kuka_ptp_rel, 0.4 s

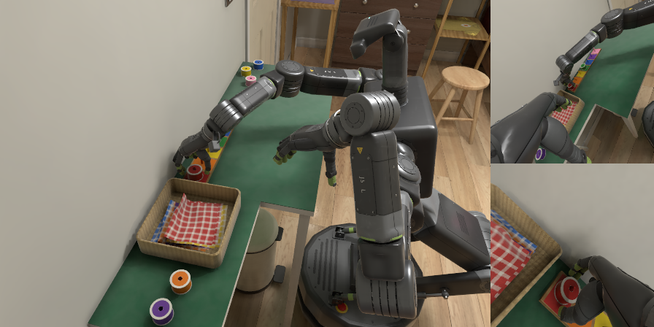R joints 113 -13 -91 55 65 -75 64, 627 173 859, 0 0 -100, 99 14 0, 60, tips 15 9 124, 24 84 125, 6 84 126, -10 40 66, -21 39 59. L joints 127 83 -43 118 123 -110 21, 286 336 1083, 0 0 -100, -86 52 0, 96, tips 15 12 123, 21 -106 124, 4 -106 125, -13 -107 122, -28 -104 102. Torso joints 131. Base. Camera 290 914 1598, 17 -73 -67, -97 -23 -1

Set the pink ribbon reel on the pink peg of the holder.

R: PTP_REL {A1 2.43, A2 -0.33, A3 2.29, A4 -1.32, A5 1.44, A6 -2.14, A7 -2.09}
R: GRIP(61.6)
R: SET_thumb({thumb_x 0.0, thumb_y -1.1, thumb_z 0.0})
